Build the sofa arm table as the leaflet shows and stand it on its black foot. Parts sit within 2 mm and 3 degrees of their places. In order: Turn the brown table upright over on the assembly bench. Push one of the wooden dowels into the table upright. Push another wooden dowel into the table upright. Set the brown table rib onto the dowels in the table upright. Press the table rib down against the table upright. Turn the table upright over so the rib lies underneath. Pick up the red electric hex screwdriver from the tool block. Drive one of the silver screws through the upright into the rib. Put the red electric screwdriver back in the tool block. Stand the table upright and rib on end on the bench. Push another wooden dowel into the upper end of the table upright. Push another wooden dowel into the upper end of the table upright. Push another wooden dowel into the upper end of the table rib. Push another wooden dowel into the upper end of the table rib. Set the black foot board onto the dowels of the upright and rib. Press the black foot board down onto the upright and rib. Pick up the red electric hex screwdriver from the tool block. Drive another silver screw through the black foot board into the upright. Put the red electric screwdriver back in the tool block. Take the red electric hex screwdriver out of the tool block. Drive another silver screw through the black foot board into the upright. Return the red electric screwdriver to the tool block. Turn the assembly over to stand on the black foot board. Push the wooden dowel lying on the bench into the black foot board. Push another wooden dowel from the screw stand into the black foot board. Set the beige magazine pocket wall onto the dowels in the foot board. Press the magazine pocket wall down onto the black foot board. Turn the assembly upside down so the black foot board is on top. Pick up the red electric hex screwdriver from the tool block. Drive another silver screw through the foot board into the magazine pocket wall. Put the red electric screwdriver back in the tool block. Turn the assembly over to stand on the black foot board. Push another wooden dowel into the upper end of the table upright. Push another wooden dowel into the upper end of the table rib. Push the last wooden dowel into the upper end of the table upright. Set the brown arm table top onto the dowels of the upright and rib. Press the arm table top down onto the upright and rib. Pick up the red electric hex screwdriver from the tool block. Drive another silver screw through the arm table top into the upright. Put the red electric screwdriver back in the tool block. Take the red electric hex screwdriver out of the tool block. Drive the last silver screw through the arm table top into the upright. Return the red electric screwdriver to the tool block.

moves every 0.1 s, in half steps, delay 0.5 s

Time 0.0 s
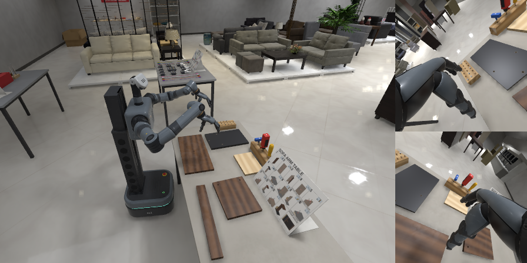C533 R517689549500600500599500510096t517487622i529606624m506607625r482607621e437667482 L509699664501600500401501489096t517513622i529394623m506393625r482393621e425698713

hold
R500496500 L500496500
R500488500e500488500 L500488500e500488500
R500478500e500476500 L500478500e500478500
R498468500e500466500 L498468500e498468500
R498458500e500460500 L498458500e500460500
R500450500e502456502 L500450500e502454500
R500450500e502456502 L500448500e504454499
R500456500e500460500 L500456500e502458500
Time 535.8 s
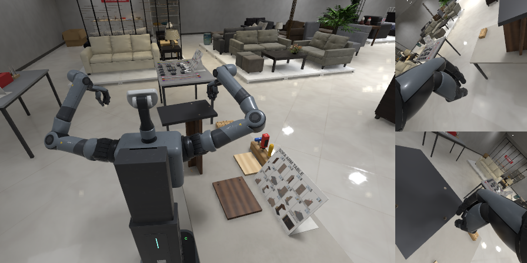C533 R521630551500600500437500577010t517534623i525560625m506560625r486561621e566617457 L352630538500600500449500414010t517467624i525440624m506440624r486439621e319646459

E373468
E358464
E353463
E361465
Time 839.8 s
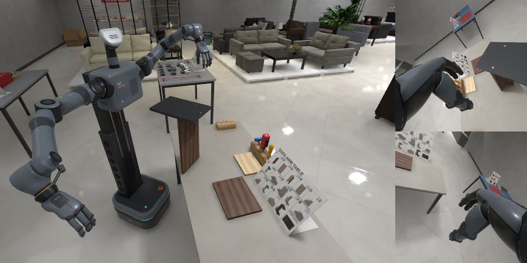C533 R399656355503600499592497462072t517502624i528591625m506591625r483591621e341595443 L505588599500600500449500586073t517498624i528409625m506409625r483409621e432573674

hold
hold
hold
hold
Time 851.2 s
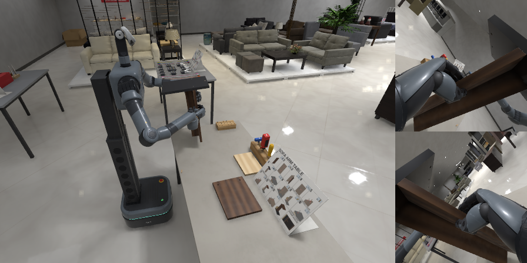C533 R493668599460500592592500540013t515533623i525561624m506564624r486564621e433653478 L489667642482499402402500518014t516467623i525438624m506435624r486434620e387650685

hold
hold
R496498498499500502500 L496498498499500502500t515456473i498527487m500516493r500507498
R507500495499500515500 L505500496497500514500
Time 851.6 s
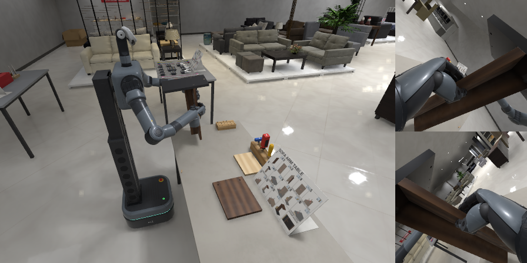C533 R493668605456500590590500544013t516533623i525561624m506564624r486564620e438653481 L487667648487499401401500513014t516467623i525438624m506435624r486434620e383650686

R518498491497496528500 L515498492497504528500
R525500490496496534500 L522500491496504534500
R525512490495496536500 L520514492495504536500
R522514491496496534500 L517516493494504533500
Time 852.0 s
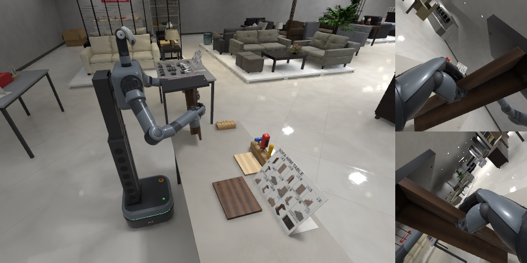C533 R493668604456500590590500544013t516533623i525561624m506564624r486564620e437653481 L487667647487499401401500513014t516467623i525438624m506435624r486434620e382650685

R520514492495498531500 L514516494494504533500t511456474
R518516491495498531500t512545472i498475489m500483492 L514518494494504533500
R519518489497496532500 L515520492494504533500
R521520490496496534500 L516522490494504533500
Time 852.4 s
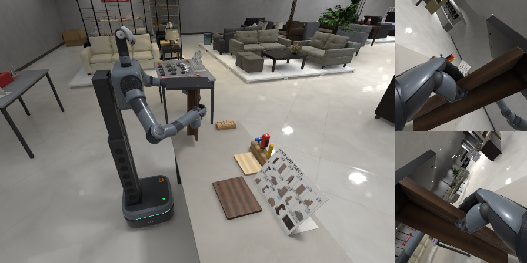C533 R496670603457495590589515543013t517534623i525562624m506564624r486564620e441650480 L490670646489494401402485511014t518467623i525438624m506436624r486435620e385649686

R521518490496496534500e530482511 L515522492494504533500e536488500
R518518491496496534500e527484514 L513520493494504533500t509457475i498528487e537488499
R516518490496498534500e519494516 L513520493493502535500e534492495
R514516491498498535500t509544472r500495499e514500516 L511518492492502534500e535492493
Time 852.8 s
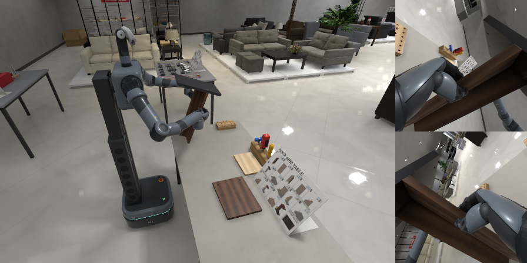C533 R501676602459488590582538542013t519534623i525562624m506563624r486563620e447647481 L495676645492487401408462513014t520467623i525438624m506436624r486436620e390648686

R512512490498496535500 L509514491493504532500
R514506491497496532500 L509508491493504532500
R512502490497496532500 L507504490493502532500
R510500489499498533500t508544473 L505502491493502532500
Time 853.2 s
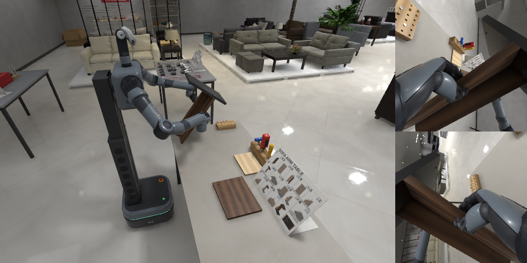C533 R506683601462482591570559541013t520534623i525563624m506563624r486563620e451644484 L499683644496481402420442515013t520466623i525437624m506436624r486436620e396647685

R509500491499498533500 L505502491491502531500
R507498490500498531500 L502502492492502529500t508458476
R507498490500498531500e504506513 L500502491492504529500
R505500491500498531500e503508513 L500502491489502530500
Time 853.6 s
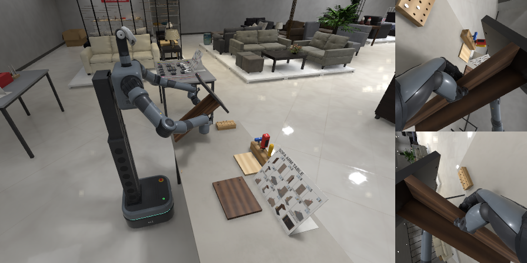C533 R509689599466477591553576538013t520534623i525563624m506564624r486563620e454643486 L503688642502475403437424518013t520466623i525437625m506436624r486436620e402645684

R503500490501498532500e507502513 L498502490489502530500t506459476i497531486r500505499
R501498489501498532500t506543474i498472488 L497500489492502529500
R500496491500498531500 L497500489492502529500
R498498490500500531500 L494502490489500530500
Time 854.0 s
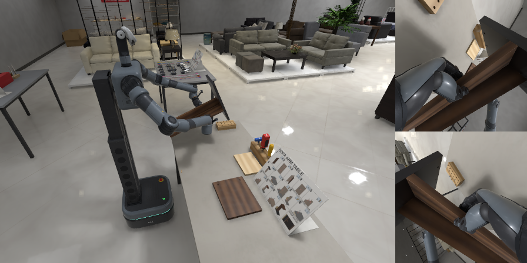C533 R511692597473474593530589534013t520535623i525564624m506564624r486562620e458641489 L505692640510472404459411521013t520465623i525436625m506436624r486437620e407644683

R497498489502500530500e497514510 L492502489487500529500
R494498490502500530500 L490500488488500528500
R494498490501500532500 L490500488490500529500t505460477r500505499
R494496490501500532500t504542474 L488500489490500529500
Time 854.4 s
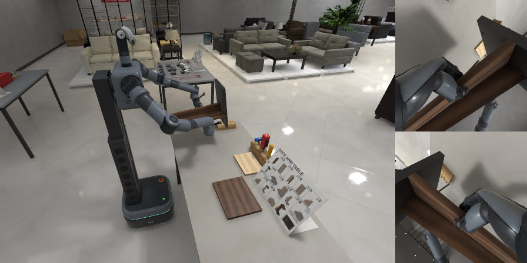C533 R512696595479472594508595530013t521535623i525565624m506564624r486561620e460640491 L506695638517471406481405526013t521465623i525435625m506436624r486438620e411643681

R491498491502500530500 L488502489488500528500
R489498490501502532500 L484502487487500529500t503460477m500515492r500505498e514498491
R488498489501502532500e492516507 L482502486489498530500
R486498488502502530500 L482502486489498530500
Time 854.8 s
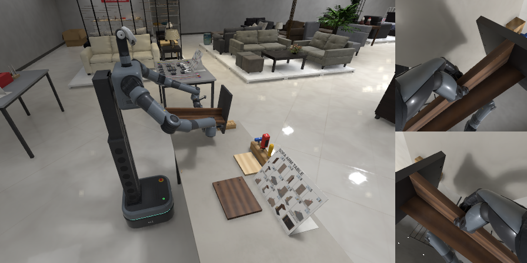C533 R512698593484472595488596526013t521535623i525565624m506564624r486561620e460641492 L505697636524470408500405531013t521465623i525435625m506436624r486438620e413643680

R483500489502502530500t502542475i498471487m500482491r500497500 L480502486487498529500
R485498490501502530500 L480500486488498528500
R483498489501502530500 L478502486488498528500t501459477i497532485r500503500
R481500488501504530500r500496499e487520500 L478502486488496528500
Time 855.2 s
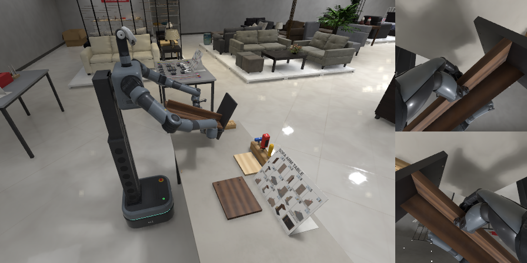C533 R510701591490474596464591521013t521535623i525565624m506564624r486560620e461641494 L503700634531472409523410536013t522465623i525435625m506436624r486439620e415643679

R479500489501504530500 L476502485490496529500e487516498
R479500489501504530500 L474502485491496527500
R479502489501504530500 L472504484489496526500t500459477r500504499
R476504490499506529500t500542475e482520495 L474506485488496528500
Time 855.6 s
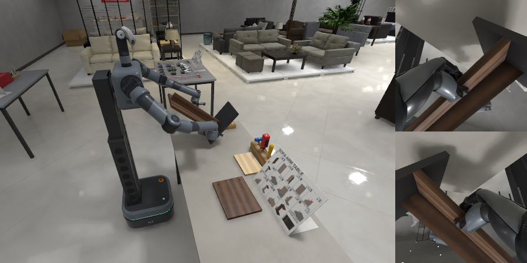C533 R507704589495477597443581516013t521535623i525565624m506564624r486559620e460643495 L500703632538476411544420541013t522465623i525435625m506437623r486441619e417643677

R476502490499506529500 L474506485489494526500
R474502489499506529500 L471504483489492526500e478520500
R471504490499506529500e482516495 L470504485489494526500e478520500
R471504490499506529500e477522493 L470506485491494527500t499459477m500513494e482516500
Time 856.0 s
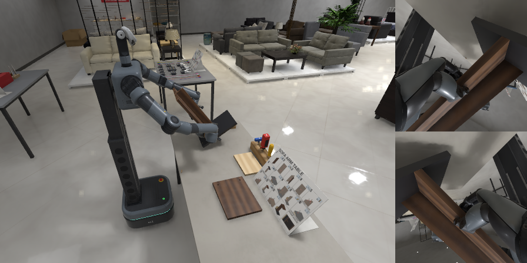C533 R503707586500482598423563512013t521535623i525565624m506564624r486558620e459645496 L495706628545481413563437546013t522465623i525435625m506437623r486441620e415645676

R471506490497506528500e481518493 L470506485491494527500e484512505
R471508490497506528500t499542475e486512493 L471508483491494527500e484512501
R471512490496506529500e487512495 L471512483490494529500t498459477e485514499
R469514491495506531500e487512495 L469514482492494529500e486514497
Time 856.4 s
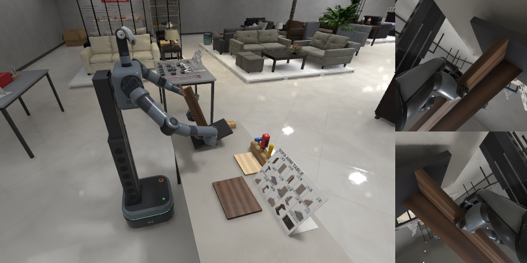C533 R499709583503487599412546509013t521535623i525565624m506563624r486558620e457647496 L491709626549485414573454550013t522466623i525435625m506437623r486442620e414647675

R469518491494508529500e488514496 L467518481493494528500e488516496
R474522493496508521500t498542475e491514504 L474522485494494521500e492516489
R483522498498506513500e494514512 L483522489495494513500t497459477e499516484
R493514501e495510506 L493512492e497510492
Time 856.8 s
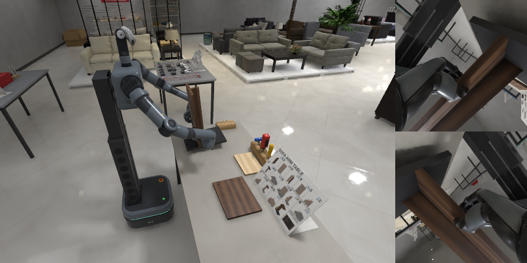C533 R493713580505494600403522506013t521535623i525565624m506563624r486558620e454651497 L484712623552492415582479553013t521466623i525436625m506438623r486442620e411650674

R498504504500508500500e494506495 Le495504502
Ri498474489e496502487 Li497529486m500512495
R498498504
hold
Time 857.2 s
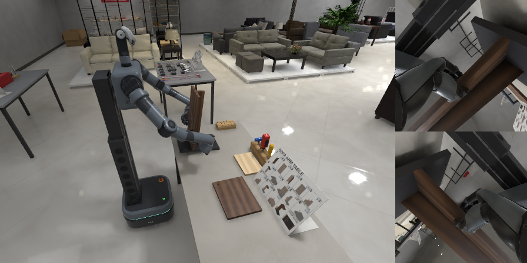C533 R487718577505500600400502505013t519534623i525564624m506563624r486559621e453653500 L478718620554498416584499554013t520467623i525437624m506438623r486441620e412653670

hold
R500504504501508494500 L499504497503494495500
R498510504500508491500 L499510497505494491500
R498512504500508491500 L502510496505494491500
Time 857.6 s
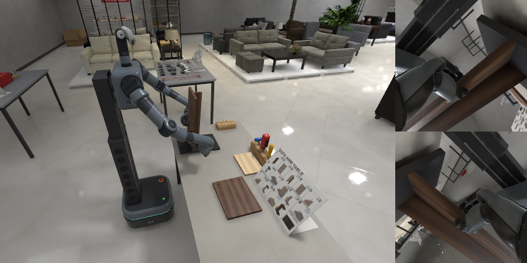C533 R487719577505500600400500505013t517534623i525563624m506563624r486560621e454654501 L478719620554498416584501554013t518467623i525438624m506438623r486440620e412654669

R500510504500508491500 L502508496504494493500
R500508504 L502506496503494495500
R500506504500508496500 L502506496
R500506504 L502506496
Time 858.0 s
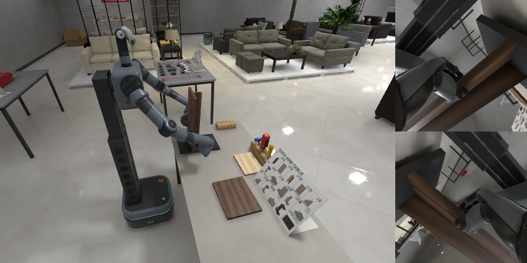C533 R487720577505499600400502505013t517534623i525563624m506563624r486560621e454654502 L478720620554497416584499554013t518467623i525437624m506438623r486440620e412654668

R500506504 L502504496
R500508504 L502504496
R501510503 L503506495
R499510502 L503506495
